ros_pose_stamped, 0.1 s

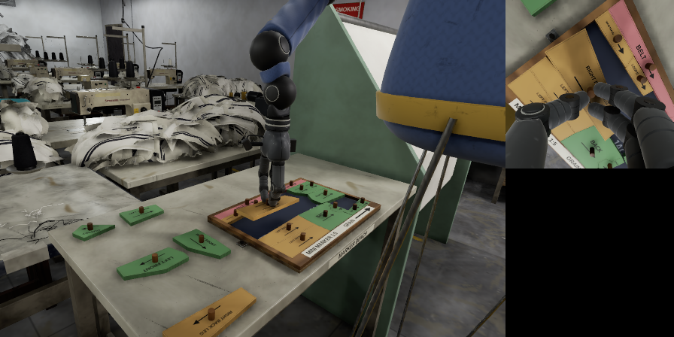R 473 -105 91, 0 0 -100, 77 -64 0, 1, tips 0 -12 177, 15 14 179, -15 8 177. Base. Camera 47 505 427, 59 -73 -33, -76 -64 5
pose: {position: {x: 0.4725, y: -0.1054, z: 0.0913}, orientation: {x: 0.905, y: 0.425, z: -0.001, w: 0.000}}
gripper: {position: 0.0010}
thumb: {thumb_x: 0.0000, thumb_y: -0.0120, thumb_z: 0.1768}
index: {index_x: 0.0152, index_y: 0.0145, index_z: 0.1789}
middle: {middle_x: -0.0152, middle_y: 0.0084, middle_z: 0.1770}
base: {forward: 0.0000, left: 0.0000, turn_left: 0.000}

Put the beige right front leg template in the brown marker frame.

pose: {position: {x: 0.4642, y: -0.1020, z: 0.0744}, orientation: {x: 0.887, y: 0.462, z: -0.001, w: 0.000}}
gripper: {position: 0.0000}
thumb: {thumb_x: 0.0000, thumb_y: -0.0088, thumb_z: 0.1756}
index: {index_x: 0.0152, index_y: 0.0089, index_z: 0.1770}
